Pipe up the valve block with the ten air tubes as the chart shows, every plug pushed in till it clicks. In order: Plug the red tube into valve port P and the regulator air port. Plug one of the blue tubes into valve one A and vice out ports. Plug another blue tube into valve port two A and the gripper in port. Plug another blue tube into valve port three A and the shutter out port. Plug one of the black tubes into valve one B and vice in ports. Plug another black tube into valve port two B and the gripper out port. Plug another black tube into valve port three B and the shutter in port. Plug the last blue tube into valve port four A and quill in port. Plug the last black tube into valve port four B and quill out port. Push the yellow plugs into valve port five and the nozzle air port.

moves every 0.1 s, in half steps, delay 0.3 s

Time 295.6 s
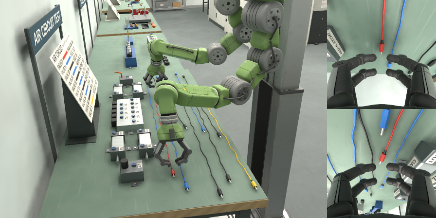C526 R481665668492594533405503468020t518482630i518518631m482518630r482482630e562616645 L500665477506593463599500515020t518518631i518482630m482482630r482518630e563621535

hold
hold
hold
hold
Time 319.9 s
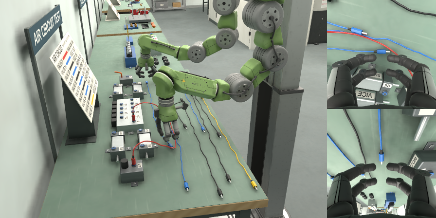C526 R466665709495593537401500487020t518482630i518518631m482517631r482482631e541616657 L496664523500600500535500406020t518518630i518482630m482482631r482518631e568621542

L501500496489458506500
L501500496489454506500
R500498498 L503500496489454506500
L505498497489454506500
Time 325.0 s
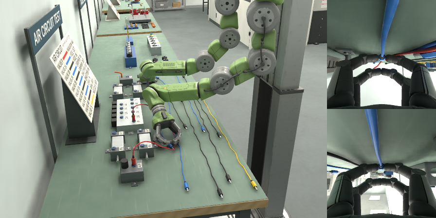C526 R466673709490557581401500488008t518488629i518512630m482505628r482495629e548626648 L499673522529557423594500535012t518514630i518487630m482494632r482506633e554617554

R503480496t500509495i500484491m500488493r500513493 L502482500t501485491i500522486m500523483r500477482
R505484497t500508495i500486492m500489493r500511493 L504484501t501489493i500517490m500518488r500482487
R502488498 L502488500t501492495i500513493m500514491r500486491
Rm500489493
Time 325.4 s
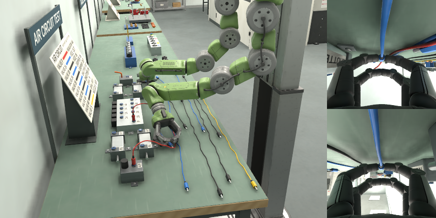C526 R466670709490558581401500488007t518488630i518512630m482505629r482494629e549626648 L499671522529557423593500535008t517512630i518488630m482495630r482505631e554617554

hold
hold
R505488497 L502494502
R515478495498500500500 L504490503
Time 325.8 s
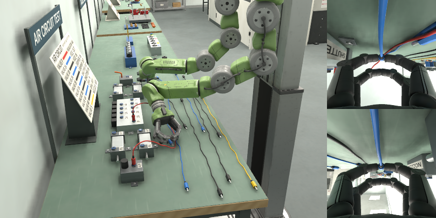C526 R466668708490558581401500488007t519488630i518512630m482505629r482494630e549625648 L499668522529557423593500535008t519512630i518488630m482495630r482505631e555616554

R543474496494500501500e508498499 L513484505504500501500e513508498
R573474501488502500500e564502495 L525476507506500503500e527500495
R593476505486500499500t500509495i500484491m500488492r500513492e541504497 L543476508509498506500t500491495i501514492m500516490r500484490e544482492
R591474503482500499500t500511494i500482489m500485490r500515490 L555476510515498507500i501514492m500515491r500485490
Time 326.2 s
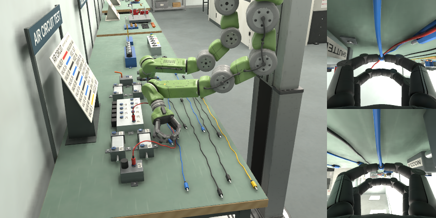C526 R467666708490558581401500488007t519488630i518512630m482505629r482494630e550625647 L499667523529557423593500536008t519512630i518488630m482495630r482505631e555616554

R558460482472502499500t500513492i500479486m500483488r500518487 L550472507521498508500i501514492m500516490r500484490
R514446460460504497500t500515490i500477484m500481485r500520485 L532464504525498509500t499489493i501517489m500518487r500481487
R466436443454502496500t500516489i500475481m500478483r500522482 L498458502528498511500t499487491i501520487m500521484r500479484
R437436433454502496500t500518487i500473479m500476480r500524480 L467454500530496512500t500486490i501522485m500523482r500477482
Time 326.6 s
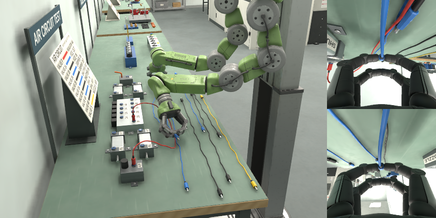C526 R482662708491565575401500488007t519488630i518511630m482505629r482494630e565626646 L505663524528562427593501536008t519512630i518488630m482495631r482505631e565614552

R427440421454502496500 L452452497530496512500t501484489i501524483m500525480r500475479
R432450414456502496500 L446454496530498512500t500487492i501520487m500521485r500479484
R443466402458502496500 L445454498530498512500t500491494i501515491m500516489r500484489
R454480388460502497500 L449456499530498514500t500492495i501513493m500514491r500485491
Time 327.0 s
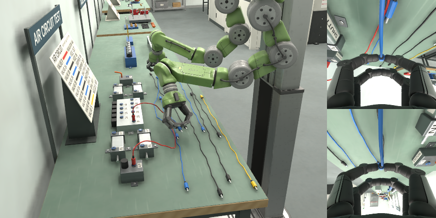C526 R481649696493586550401498490007t519488630i518512630m482504629r482494629e556619648 L508654526521579443593502537008t518511630i518488630m482495630r482505631e570609550

R463494379464502497500 L449462499530498514500t500492495i501513493
R468504376466502498500 L445474500532498514500i501513493
R468510374468502498500 L440488505532498516500t500491494i501515491m500516489r500484489
R468512374468502498500 L439502509530498516500i501515492
